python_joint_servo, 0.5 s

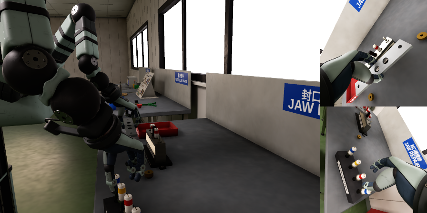R joints 156 34 -59 111 -49 -29 -81, 344 -454 1003, 2 0 -100, 76 65 1, 42, tips 13 12 105, 20 66 105, 5 66 105, -8 34 56. L joints 143 -12 51 129 48 12 40, 399 2 995, 2 1 -100, -100 1 -2, 31, tips 12 -16 105, 20 -60 105, 5 -60 105, -8 -35 48. Torso joints 770. Base. Camera 320 -897 1231, 21 96 -18, 97 -22 -3
right.servo_j([2.718, 0.598, -1.031, 1.929, -0.855, -0.505, -1.411])
right.gripper.move(0.042)
right.move_thumb(0.013, 0.012, 0.105)
right.move_index(0.020, 0.066, 0.105)
right.move_middle(0.005, 0.066, 0.105)
right.move_ring(-0.008, 0.034, 0.056)
left.servo_j([2.502, -0.217, 0.898, 2.245, 0.830, 0.205, 0.702])
left.gripper.move(0.031)
left.move_thumb(0.012, -0.016, 0.105)
left.move_index(0.020, -0.060, 0.105)
left.move_middle(0.005, -0.060, 0.105)
left.move_ring(-0.008, -0.035, 0.048)
torso.move(0.770)
base.move(0.000, 0.000, 0.000)

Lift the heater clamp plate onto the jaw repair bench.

right.servo_j([2.721, 0.596, -1.035, 1.933, -0.856, -0.505, -1.413])
right.move_middle(0.005, 0.067, 0.105)
right.move_ring(-0.008, 0.034, 0.055)
left.servo_j([2.003, -0.258, 0.874, 2.136, 1.129, 0.525, 0.759])
left.gripper.move(0.016)
left.move_thumb(0.013, -0.035, 0.101)
left.move_index(0.020, -0.051, 0.104)
left.move_middle(0.005, -0.052, 0.102)
left.move_ring(-0.008, -0.036, 0.047)
